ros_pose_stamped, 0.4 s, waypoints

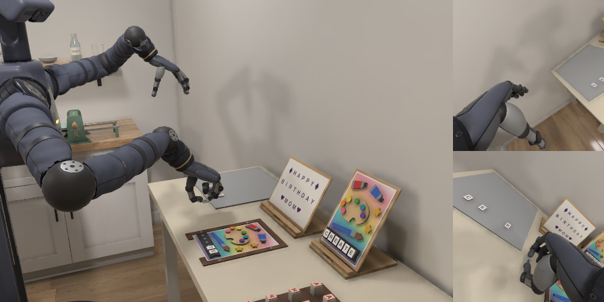R 500 -273 34, 0 0 -100, 100 4 0, 6, tips 18 32 107, 18 60 108, 6 45 63, -10 43 56, -22 42 51. L 498 168 280, 0 0 -100, -100 0 0, 96, tips 15 12 123, 21 -106 124, 4 -106 125, -13 -107 122, -28 -104 102. Camera 254 -1282 495, 28 91 -29, 95 -30 -4
right_pose: {position: {x: 0.4996, y: -0.2729, z: 0.0338}, orientation: {x: 0.694, y: 0.720, z: 0.000, w: 0.002}}
right_gripper: {position: 0.0057}
right_thumb: {thumb_x: 0.0180, thumb_y: 0.0318, thumb_z: 0.1067}
right_index: {index_x: 0.0181, index_y: 0.0603, index_z: 0.1082}
right_middle: {middle_x: 0.0062, middle_y: 0.0447, middle_z: 0.0629}
right_ring: {ring_x: -0.0101, ring_y: 0.0429, ring_z: 0.0556}
right_little: {little_x: -0.0219, little_y: 0.0418, little_z: 0.0507}
left_pose: {position: {x: 0.4981, y: 0.1676, z: 0.2800}, orientation: {x: 0.707, y: -0.707, z: 0.000, w: 0.001}}
left_gripper: {position: 0.0960}
left_thumb: {thumb_x: 0.0151, thumb_y: 0.0120, thumb_z: 0.1231}
left_index: {index_x: 0.0211, index_y: -0.1057, index_z: 0.1242}
left_middle: {middle_x: 0.0040, middle_y: -0.1062, middle_z: 0.1253}
left_ring: {ring_x: -0.0125, ring_y: -0.1069, ring_z: 0.1216}
left_little: {little_x: -0.0281, little_y: -0.1044, little_z: 0.1022}

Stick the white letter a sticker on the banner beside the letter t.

right_pose: {position: {x: 0.4791, y: -0.3674, z: 0.0310}, orientation: {x: 0.689, y: 0.725, z: -0.003, w: -0.003}}
right_gripper: {position: 0.0000}
right_thumb: {thumb_x: 0.0181, thumb_y: 0.0385, thumb_z: 0.1033}
right_index: {index_x: 0.0193, index_y: 0.0533, index_z: 0.1049}
right_middle: {middle_x: 0.0062, middle_y: 0.0448, middle_z: 0.0635}
right_ring: {ring_x: -0.0102, ring_y: 0.0436, ring_z: 0.0552}
right_little: {little_x: -0.0215, little_y: 0.0420, little_z: 0.0505}
left_pose: {position: {x: 0.4979, y: 0.1674, z: 0.2799}, orientation: {x: 0.707, y: -0.707, z: 0.000, w: 0.000}}
